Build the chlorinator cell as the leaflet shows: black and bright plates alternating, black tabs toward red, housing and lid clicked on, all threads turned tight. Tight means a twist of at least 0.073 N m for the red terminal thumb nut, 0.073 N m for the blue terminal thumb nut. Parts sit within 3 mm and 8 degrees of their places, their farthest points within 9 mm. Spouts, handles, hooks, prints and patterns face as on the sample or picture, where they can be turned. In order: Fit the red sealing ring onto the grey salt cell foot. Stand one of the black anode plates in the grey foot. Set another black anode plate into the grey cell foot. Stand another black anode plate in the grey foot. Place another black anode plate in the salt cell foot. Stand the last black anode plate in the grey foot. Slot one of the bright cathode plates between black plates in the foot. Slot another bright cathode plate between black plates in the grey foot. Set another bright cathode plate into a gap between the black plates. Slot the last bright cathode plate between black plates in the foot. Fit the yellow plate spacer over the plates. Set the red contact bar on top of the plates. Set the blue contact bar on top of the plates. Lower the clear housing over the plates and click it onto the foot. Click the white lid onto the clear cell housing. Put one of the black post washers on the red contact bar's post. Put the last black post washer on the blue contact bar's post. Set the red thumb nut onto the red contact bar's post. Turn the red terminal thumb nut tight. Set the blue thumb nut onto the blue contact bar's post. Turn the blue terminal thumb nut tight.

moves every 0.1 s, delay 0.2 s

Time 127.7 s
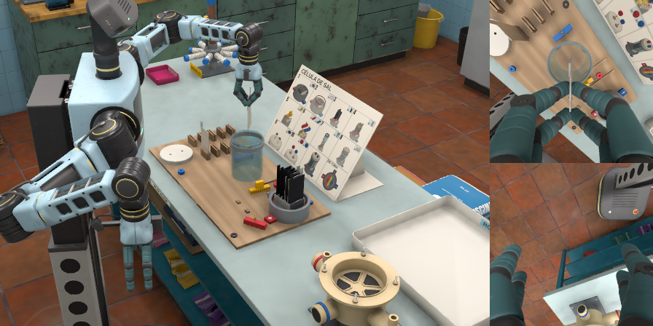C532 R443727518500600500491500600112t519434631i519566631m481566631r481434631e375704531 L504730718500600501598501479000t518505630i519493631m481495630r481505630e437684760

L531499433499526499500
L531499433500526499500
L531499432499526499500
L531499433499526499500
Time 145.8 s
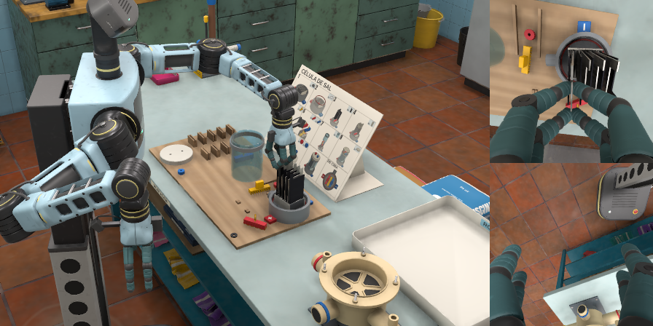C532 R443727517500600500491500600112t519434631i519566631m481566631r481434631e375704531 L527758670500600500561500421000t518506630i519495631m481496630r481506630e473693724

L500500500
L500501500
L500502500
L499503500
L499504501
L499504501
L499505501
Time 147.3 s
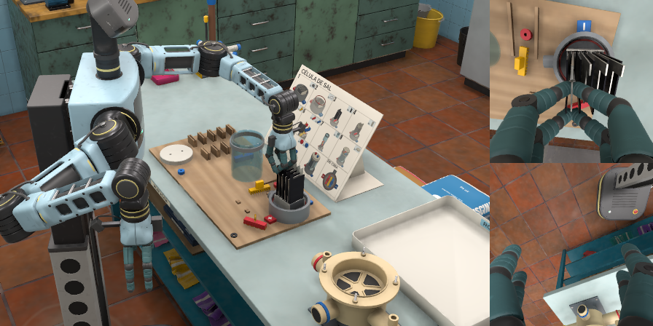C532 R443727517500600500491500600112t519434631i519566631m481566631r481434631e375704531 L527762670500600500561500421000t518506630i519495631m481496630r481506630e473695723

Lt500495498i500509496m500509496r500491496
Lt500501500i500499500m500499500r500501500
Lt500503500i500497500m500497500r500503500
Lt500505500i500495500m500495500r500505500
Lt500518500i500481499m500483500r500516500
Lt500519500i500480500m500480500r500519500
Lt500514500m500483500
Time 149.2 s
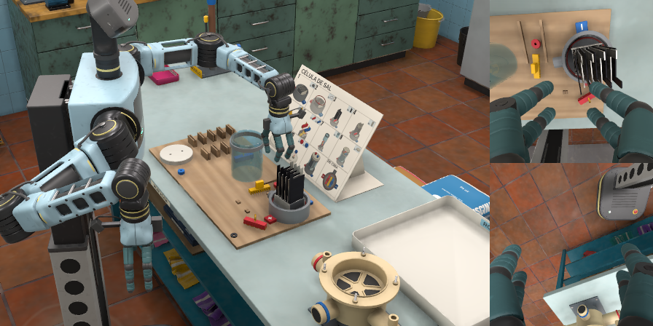C532 R443727517500600500491500600112t519434631i519566631m481566631r481434631e375704531 L524751675500600500539500408040t518528630i519472631m481472631r481528631e471690729

L486532524500554501500
L488538520500554501500
L489540517500554500500
L489541517500554500500e491512509
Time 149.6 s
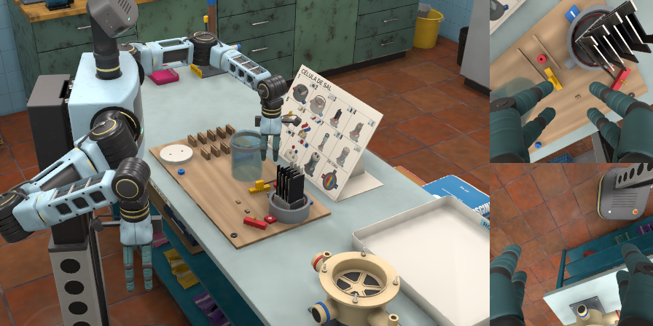C532 R443727518500600500491500600112t519434631i519566631m481566631r481434631e375704531 L519758684500600500483500402040t518528630i519472631m481472631r481528631e466693737

L489541517499554500500e493510507
L490539516499551500500
L492536514499546500500
L493530510500534500500
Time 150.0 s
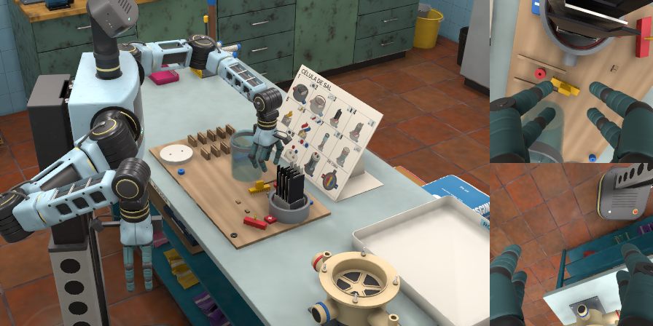C532 R443727517500600500491500600112t519434631i519566631m481566631r481434631e375704531 L516771689499600500431499428040t518528630i519472631m481472631r481528631e463697740

L495524507500523500500
L497515504
hold
hold
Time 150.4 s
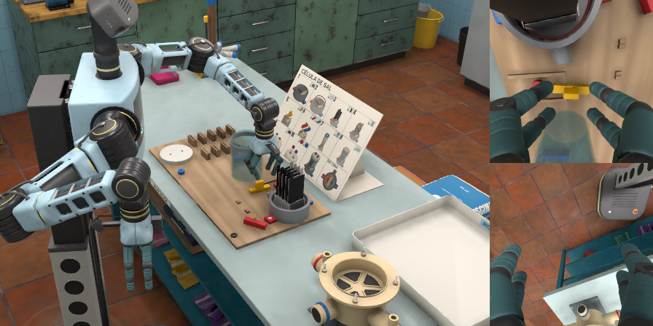C532 R443727517500600500491500600112t519434631i519566631m481566631r481434631e375704531 L514781692499600500409499458040t518528630i519472631m481472631r481528631e461700741

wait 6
L499500500
hold
hold
L498492503t500498500i500504499m500504499r500496499
L496483507t500491498i500515496m500515496r500485496
L493470515500500499500t500497500i500505499m500505499r500495499
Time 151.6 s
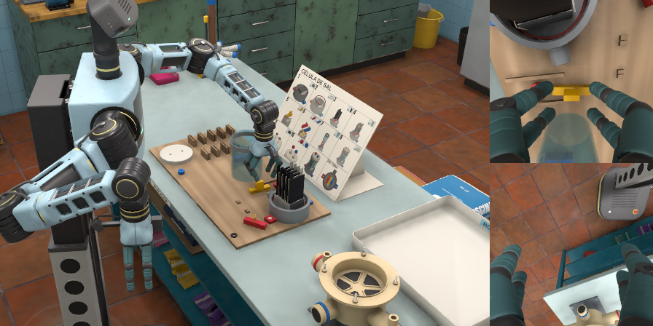C532 R443727517500600500491500600112t519434631i519566631m481566631r481434631e375704531 L514782692499600500408499460040t518528630i519472631m481472631r481528631e461701741

L489467522t500489497i500517495m500517495r500484495
L488488524t500502501i500495502m500495502r500505502
L489517521
L492540514501500500500m500490503
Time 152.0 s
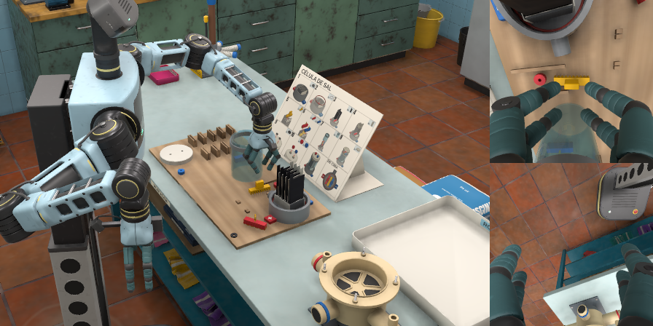C532 R443727517500600500490500600112t519434631i519566631m481566631r481434631e375704531 L513775696500600500408500460024t518522630i519481629m481482629r481518629e458697745

L496549507
L498544503t500501501
L498535501
L498523501500500499500
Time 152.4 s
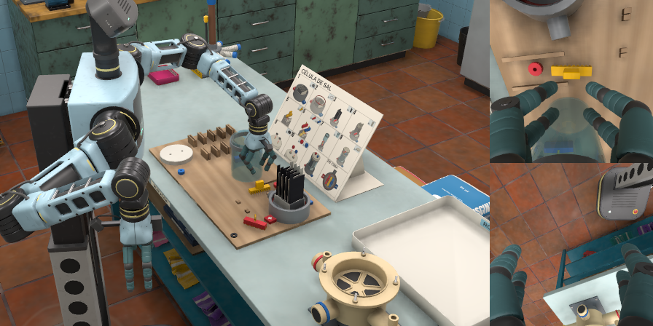C532 R443727518500600500491500600112t519434631i519566631m481566631r481434631e375704531 L510783701500600500408500460032t518524630i519476631m481476631r481523631e456700747

L498515500
L499508500
hold
hold
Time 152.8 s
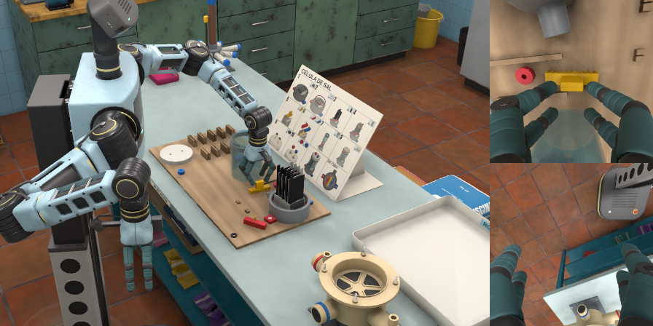C532 R443727517500600500491500600112t519434631i519566631m481566631r481434631e375704531 L510792701500600500408500460033t518525631i519476631m481476631r481524631e456704745

hold
hold
Lt500494500i500505500m500505500r500496500
hold
L499500501t500494500m500505500r500496500
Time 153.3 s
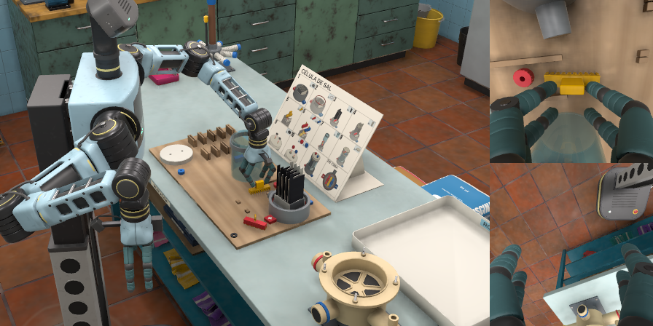C532 R443727517500600500491500600112t519434631i519566631m481566631r481434631e375704531 L510794701500600500408500460033t518525631i519476631m481476631r481524631e457705744

Lt500494500i500505500m500505500r500496500
Lt500499499i500499500m500505500r500496500
Lm500505500r500496500
Li500500499m500505500r500496500
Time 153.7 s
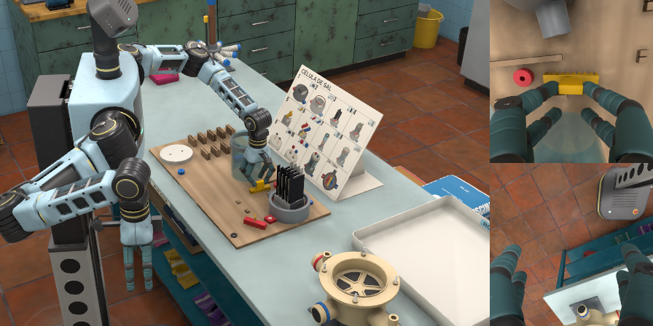C532 R443727517500600500491500600112t519434631i519566631m481566631r481434631e375704531 L510794701500600500408501460024t518519632i519479631m481481631r481520631e457705744

Lm500505500r500496500
Li500501500m500505500r500496500
Lt500501500m500505500r500496500
Lm500505500r500496500
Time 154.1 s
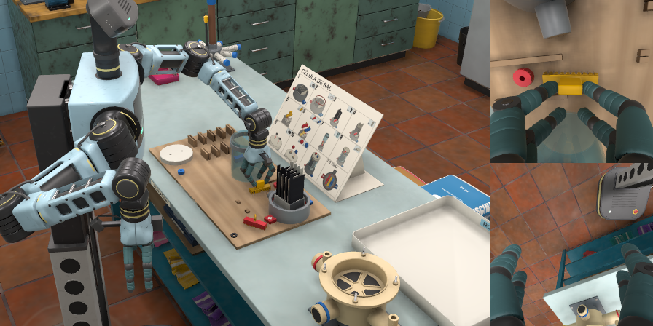C532 R443727518500600500491500600112t519434631i519566631m481566631r481434631e375704531 L510794701500600500408501460025t518519631i519478631m481487631r481515631e457705744

Lm500505500r500496500
Lm500505500r500496500
Lr500496500
Lr500496500
